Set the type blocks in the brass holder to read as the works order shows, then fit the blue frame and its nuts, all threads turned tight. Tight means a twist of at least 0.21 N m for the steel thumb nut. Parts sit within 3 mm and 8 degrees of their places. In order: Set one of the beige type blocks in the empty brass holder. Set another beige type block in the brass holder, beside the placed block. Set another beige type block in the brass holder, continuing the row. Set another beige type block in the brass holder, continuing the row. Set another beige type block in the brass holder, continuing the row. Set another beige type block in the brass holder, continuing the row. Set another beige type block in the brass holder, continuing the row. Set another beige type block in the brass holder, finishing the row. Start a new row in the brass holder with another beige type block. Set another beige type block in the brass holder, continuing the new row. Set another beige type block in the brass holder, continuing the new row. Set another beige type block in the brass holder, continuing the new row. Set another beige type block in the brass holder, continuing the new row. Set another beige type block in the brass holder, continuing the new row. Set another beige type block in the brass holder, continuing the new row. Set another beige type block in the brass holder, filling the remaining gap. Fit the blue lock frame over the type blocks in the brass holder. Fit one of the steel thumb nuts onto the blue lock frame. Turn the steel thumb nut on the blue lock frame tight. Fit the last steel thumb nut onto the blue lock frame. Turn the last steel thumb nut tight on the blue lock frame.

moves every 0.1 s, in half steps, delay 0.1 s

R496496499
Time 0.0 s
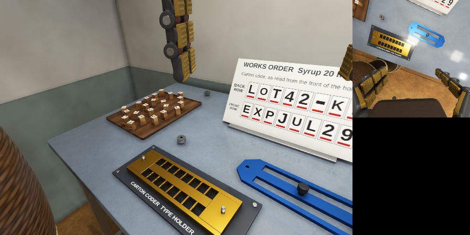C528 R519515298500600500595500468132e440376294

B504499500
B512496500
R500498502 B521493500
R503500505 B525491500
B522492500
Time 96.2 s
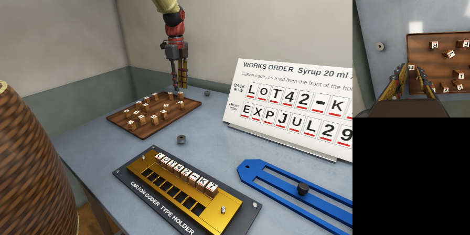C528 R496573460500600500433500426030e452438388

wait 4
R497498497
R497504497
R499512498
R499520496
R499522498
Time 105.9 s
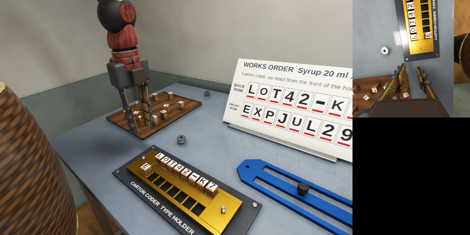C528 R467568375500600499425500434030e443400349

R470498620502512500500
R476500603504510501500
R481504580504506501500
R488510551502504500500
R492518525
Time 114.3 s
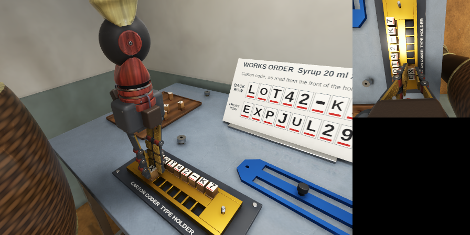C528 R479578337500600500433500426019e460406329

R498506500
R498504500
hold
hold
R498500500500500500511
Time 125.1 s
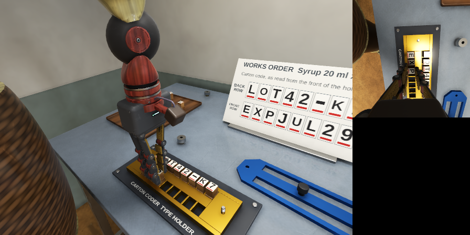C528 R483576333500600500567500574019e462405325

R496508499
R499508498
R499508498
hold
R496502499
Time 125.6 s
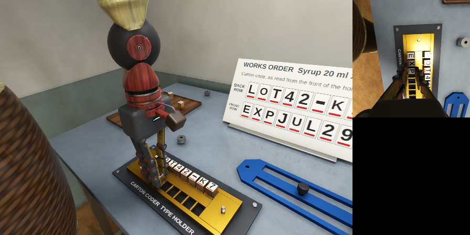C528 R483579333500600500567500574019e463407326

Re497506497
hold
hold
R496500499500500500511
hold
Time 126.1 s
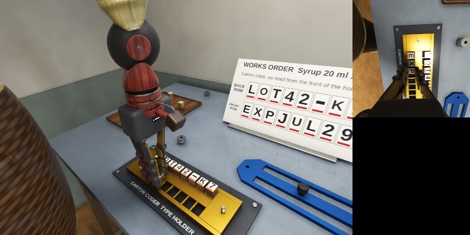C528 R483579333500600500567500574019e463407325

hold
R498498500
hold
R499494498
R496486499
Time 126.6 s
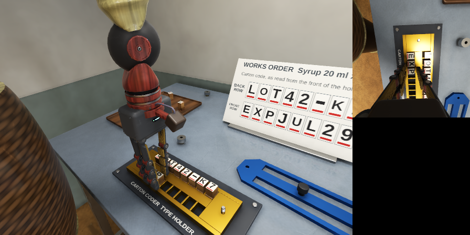C528 R482579333500600500567500574030e463407326

R498474501
R493458513500498500500
R488450526500496500500
R478456552500490500500
R469470579500486500500
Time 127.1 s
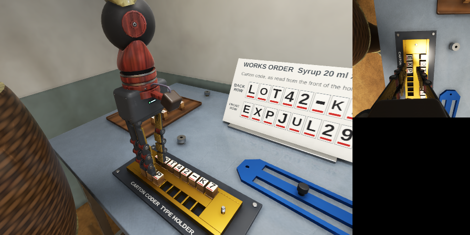C528 R481570338500600500565500576030e457401326

R463484604502484500500
R458494618502482500500
R453498623502480500500
R453498623502478500500
R453496623501478502500
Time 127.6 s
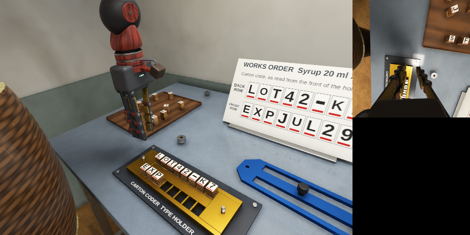C528 R471567368501600499552500586030e446399343

R453496623501480502500
R455498625504480501500
R455498623504480501500
R456498617501480502500
R461500604501482502500
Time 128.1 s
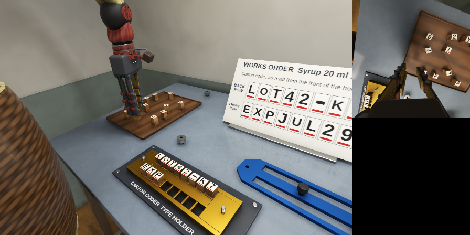C528 R459567401501600499534500594030e436403361

R471504580504486501500
R480510553504492501500
R490516526502496500500
R498518510
R500514500
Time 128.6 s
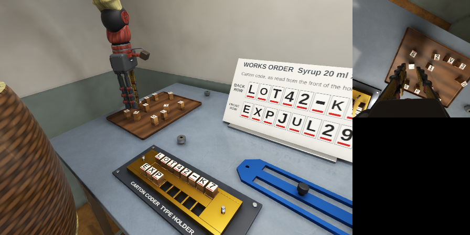C528 R453570418501600499525500597030e431408371

R502508499
hold
hold
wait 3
R501498496
R503498497
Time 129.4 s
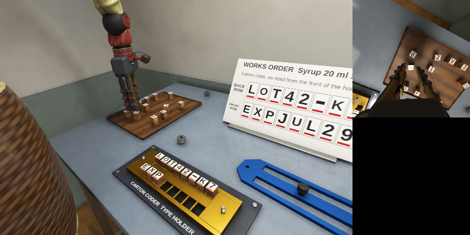C528 R453572418500600500525500597030e432410373

hold
hold
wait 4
R499500498
R499506498
R499514498
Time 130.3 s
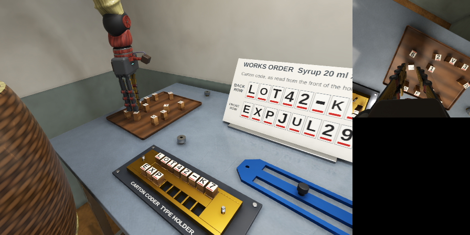C528 R453573418500600500525500597030e432411373

R499522498
R499522498
R499520498502498500486
R499512496
R501504496500500500481
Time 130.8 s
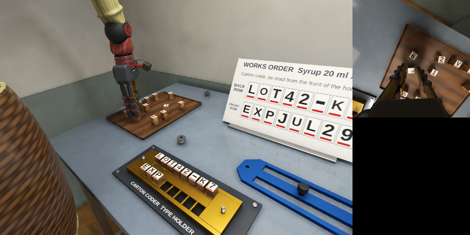C528 R453579418500600500524500597030e433415375

R500498498
hold
hold
R500498498
hold
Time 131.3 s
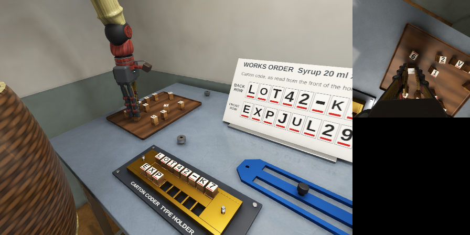C528 R453579418500600500525500597019e433416375

hold
R500492498
R500484498
R500464498
R501448494
R505442481500502500500
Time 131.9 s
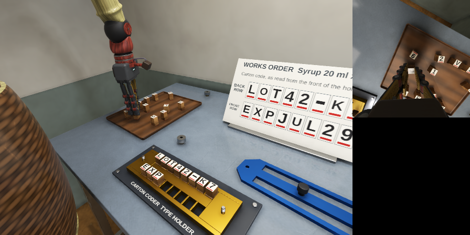C528 R453576418500600500525500597019e432413374

R512444466500506502500
R524458442500510502500
R534476417500512500500
R541490393500516500500
R546494379498520500500
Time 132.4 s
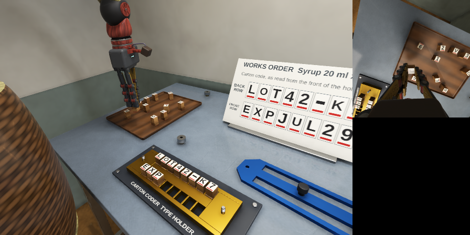C528 R457564406500600501531499595019e434402363

R547498375498520500500
R547498375498518500500
R547498375498520500500
R547498375496520499500
R548500374497520497500
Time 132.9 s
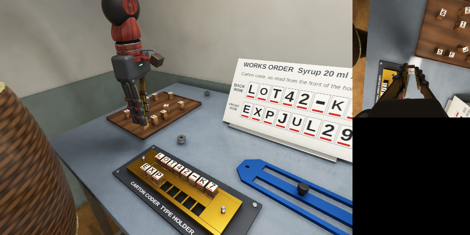C528 R469564376499600502546499589019e444397345

R547498375499520498500
R545498379498518500500
R541502386496518499500
R534508407496514499500
R525516430496510499500
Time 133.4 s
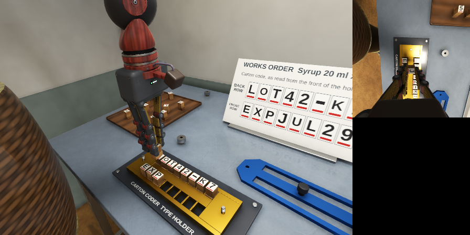C528 R483564340499600502563499578019e454396325

R516526458498506500500
R506532481499504498500
R502528492
R499522498
R498512500
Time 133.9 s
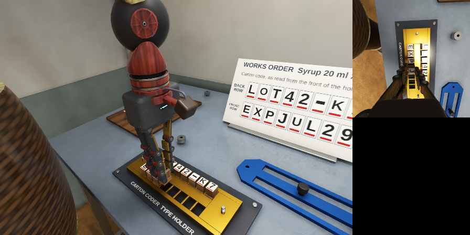C528 R487572329500600500567500574019e461402321

R496504499
hold
hold
hold
hold
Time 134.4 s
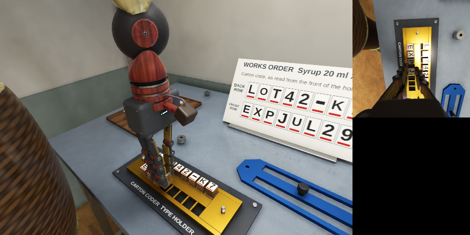C528 R487574329500600500567500574019e462403321

hold
R496498499
hold
R496496499
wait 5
R499500498
R497502497
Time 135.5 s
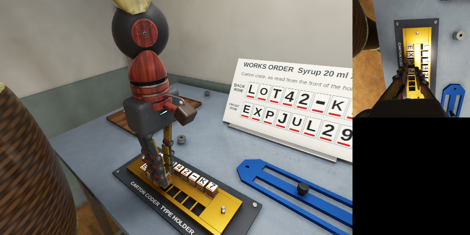C528 R487574329500600500567500574019e462403321

R497506497
R496506499
R498506500
R498506500
R498508500
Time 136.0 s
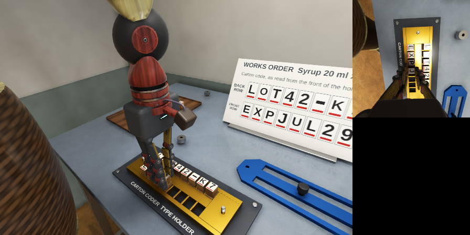C528 R487576329500600500567500574019e463405322

R499508498
R497506497
R496506499
R496504499
hold
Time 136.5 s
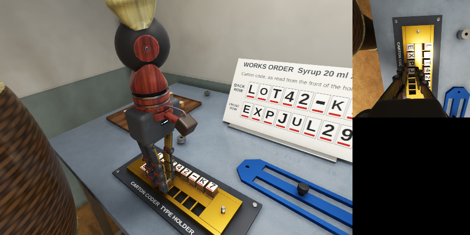C528 R487578329500600500567500574019e465407322

hold
R498502500500500500511
R498500500
hold
hold
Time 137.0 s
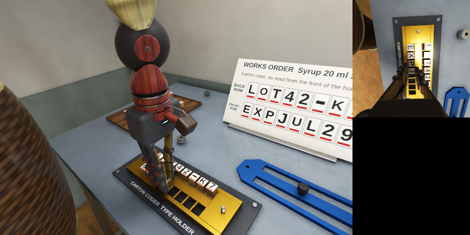C528 R487578329500600500567500574019e465407322

hold
R497494497
R497484497e488492497
R496474501e482482496
R495460513500496500500e475472502
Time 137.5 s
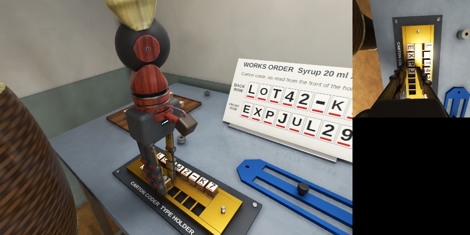C528 R487578329500600500567500574030e464407322

R499450531500492500500e469466511
R499458557500486500500
R497470583500478500500
R495484608500472500500
R496492624502470500500
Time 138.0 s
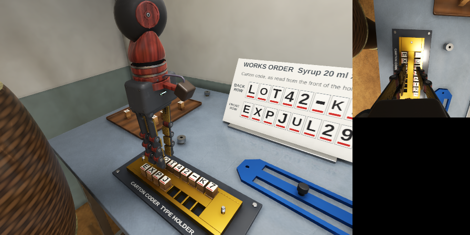C528 R486568341500600500559500581030e456400328

R494496630501468502500
R496496631502468500500
R494498632502468500500
R494498632504466501500
R494496632504466501500
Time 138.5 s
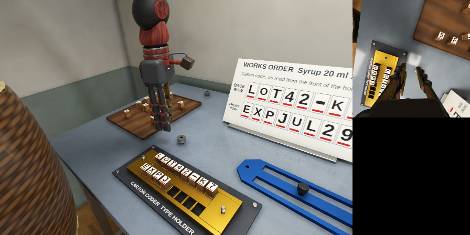C528 R486567377500600499533501594030e452404347

R496496633502468500500
R496498633502468500500
R496498633504466501500
R494496632504466501500
R494496632502468500500
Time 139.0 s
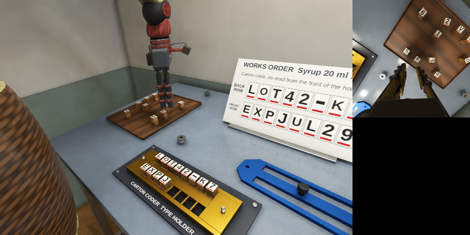C528 R485567409500600499505501600030e448412366

R494498630502468500500
R497498629504468501500
R497496620504470499500
R496498606502474499500
R496504577502480500500
